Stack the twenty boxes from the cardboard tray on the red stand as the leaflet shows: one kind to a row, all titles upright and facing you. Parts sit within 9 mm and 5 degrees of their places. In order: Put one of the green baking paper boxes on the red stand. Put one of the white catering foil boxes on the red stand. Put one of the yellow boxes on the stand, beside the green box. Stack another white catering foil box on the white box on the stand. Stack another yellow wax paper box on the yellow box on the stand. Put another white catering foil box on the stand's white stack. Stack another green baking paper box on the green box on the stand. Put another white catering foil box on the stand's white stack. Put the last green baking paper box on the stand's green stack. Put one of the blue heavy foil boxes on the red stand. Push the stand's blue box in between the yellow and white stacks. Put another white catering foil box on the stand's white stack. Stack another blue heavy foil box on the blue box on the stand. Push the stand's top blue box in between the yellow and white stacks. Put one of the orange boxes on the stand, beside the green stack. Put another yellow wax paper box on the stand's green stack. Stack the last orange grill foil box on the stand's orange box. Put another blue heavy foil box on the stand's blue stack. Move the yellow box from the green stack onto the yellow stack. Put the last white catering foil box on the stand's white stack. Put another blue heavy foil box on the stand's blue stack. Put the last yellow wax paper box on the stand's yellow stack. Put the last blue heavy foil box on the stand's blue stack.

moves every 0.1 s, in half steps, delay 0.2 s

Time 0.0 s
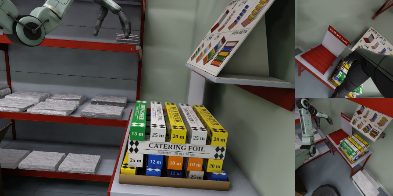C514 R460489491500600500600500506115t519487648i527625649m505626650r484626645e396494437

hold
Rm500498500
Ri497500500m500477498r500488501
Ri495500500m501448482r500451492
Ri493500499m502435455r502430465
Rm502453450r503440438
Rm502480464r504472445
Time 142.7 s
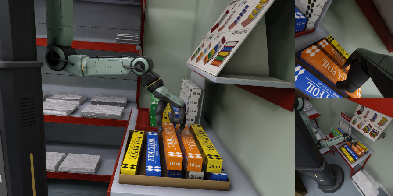C514 R528574435500598480600500498033t519520649i520592650m508552590r486549579e415517465

R494530499
R490518500
R486514500
R486514500
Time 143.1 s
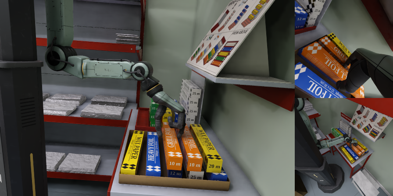C514 R528579435499598479600500498034t519520649i520593650m508552590r486549579e415517465

R490508500
hold
hold
hold
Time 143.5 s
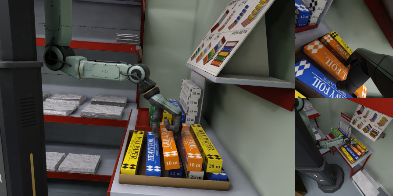C514 R525582435499598479600500498033t519520649i520593650m508552590r486549579e413517466

R506500501t500504500i500497500
R510500500t500506500i500495500
hold
R503500500t500504500i500495500
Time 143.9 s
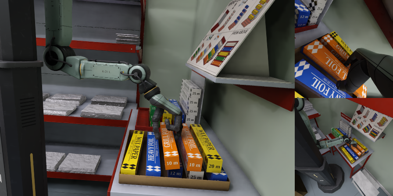C514 R526582435499598479600500498029t519523649i520590650m508552590r486549579e414517465

Rt500503500i499500500
Ri500496500m500500499
Rt501508498i501490498m500500497r500500497
Rt501514497i502483497m500499496
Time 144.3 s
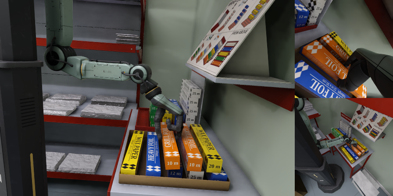C514 R527582435499598479600500498026t519526649i519589650m508552590r486549579e414517465

Rt501515497m500500496r500500496
R500496500t501516497i502484497m500500496r500500497
R498480504500498500500m500500496r500500497
R497460512500494500500m500500496r500500497
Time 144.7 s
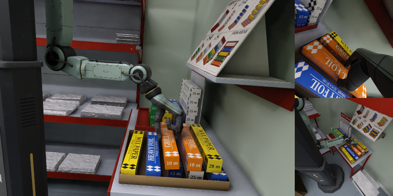C514 R527582435499598479600500498023t520527648i519586650m508552585r486549575e414517465

R492442533498484501500m500500496r500501497
R484430553498472501500
R473422569499460498500m500500496r500501497
R461420577499450498500
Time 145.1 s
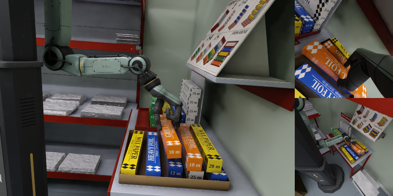C514 R525572440501598478600501506023t520527648i519586650m508552580r486549572e412517466

R456426576498446497500m500501497r500501497
R454434570498444497500
R453446565498444497500
R457454563497444495500
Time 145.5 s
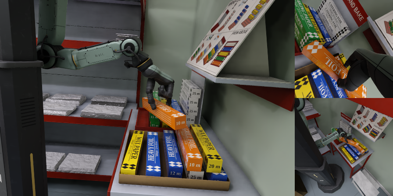C514 R516554458513597478588499547024t520527648i519586650m508553576r486551568e401516467

R457460560497444495500
R457466557495444496500
R459472556494444495500
R462478557494444495500
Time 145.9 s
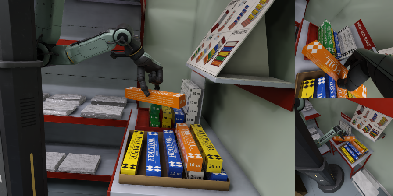C514 R507544472526595482561498579024t520527648i519586650m508553576r486551568e396515468

R464484556492444496500
R465488554492444496500
R468492555490444497500
R471496555489444495500
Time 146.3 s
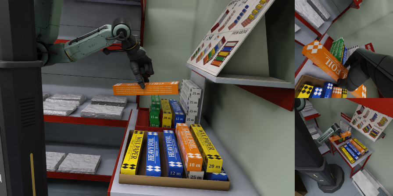C514 R499540484537592489523503597024t520527648i519586650m508553576r486551568e395515466

R474500556489446495500
R475506555489446495500
R480510554489444498500
R482514554487444499500
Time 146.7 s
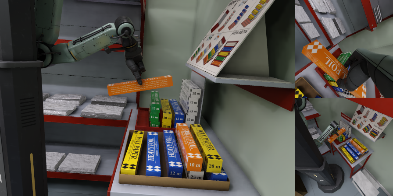C514 R493540496544590497482512598024t520527648i519586650m508553576r486551568e399516463

R485518555486446498500
R488524555489446498500
R491528556487444499500
R494532556487444499500
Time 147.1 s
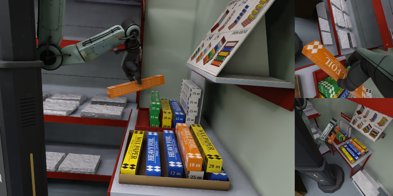C514 R489544509545589506445523580024t520527648i519586650m508553576r486551568e408517462

R499538557488446501500
R505546555487446502500
R509552557487446502500
R514558557487448502500
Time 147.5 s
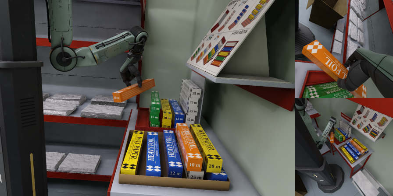C514 R489553522541590514417530547024t520527648i519586650m508553576r486551568e420517466

R519566550488450504500
R524572547491454504500
R527572537493468505500
R527568527495484503500
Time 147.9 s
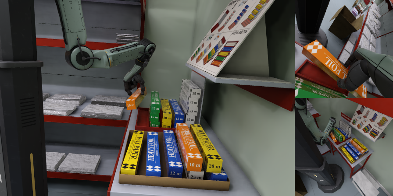C514 R492569534532593519405531510024t520527648i519586650m508553576r486551568e434515476

R527564517
R526558509500500500500
R514534502
R504508499
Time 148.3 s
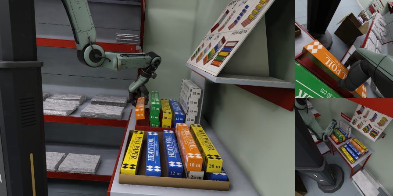C514 R498584538528594519404529501024t519527648i519586650m508553576r486551568e442513482

hold
hold
R497500500501500487500
R494506499501500477500
